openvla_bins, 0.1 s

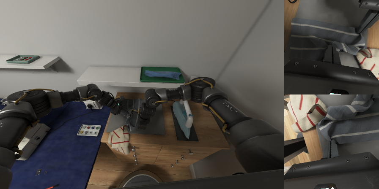R -25 224 668, -27 68 69, 2 -71 71, 2. L -120 134 724, 58 54 62, -7 78 -62, 2. Base. Head -5 45. Camera 1524, 0 -71 -71

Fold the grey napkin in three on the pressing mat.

128 128 128 128 128 128 7 129 129 130 129 126 130 7 128 128 128 128 128
